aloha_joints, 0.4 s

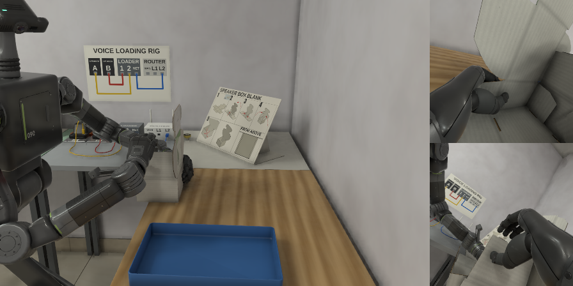R joints 32 18 -29 100 116 -62 -65, 393 50 170, -9 87 -49, -4 49 87, 41, tips 15 18 124, 21 74 125, 4 74 125, -13 75 121, -28 76 110. L joints 14 50 -30 101 130 -17 -25, 487 166 45, 18 -89 -41, -94 -3 -33, 0, tips 22 -49 120, 22 -61 125, 4 -55 125, -13 -53 122, -27 -54 109. Torso joints 271. Base. Camera 769 -998 555, -13 94 -31, 99 14 0
[0.253, 0.879, -0.531, 1.761, 2.275, -0.290, -0.429, 0.00, 0.022, -0.049, 0.120, 0.022, -0.061, 0.125, 0.004, -0.055, 0.125, -0.013, -0.053, 0.122, -0.027, -0.054, 0.109, 0.552, 0.314, -0.498, 1.744, 2.023, -1.076, -1.128, 0.43, 0.015, 0.018, 0.124, 0.021, 0.074, 0.125, 0.004, 0.074, 0.125, -0.013, 0.075, 0.121, -0.028, 0.076, 0.110, 0.271, 0.000, 0.000, 0.000]

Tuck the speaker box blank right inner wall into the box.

[0.252, 0.877, -0.546, 1.752, 2.269, -0.292, -0.427, 0.00, 0.012, -0.064, 0.113, 0.020, -0.043, 0.118, 0.005, -0.042, 0.120, -0.013, -0.053, 0.122, -0.027, -0.054, 0.109, 0.458, 0.236, -0.458, 1.661, 2.097, -1.119, -1.301, 0.46, 0.015, 0.017, 0.124, 0.021, 0.076, 0.125, 0.004, 0.076, 0.125, -0.012, 0.076, 0.121, -0.028, 0.078, 0.110, 0.271, 0.000, 0.000, 0.000]
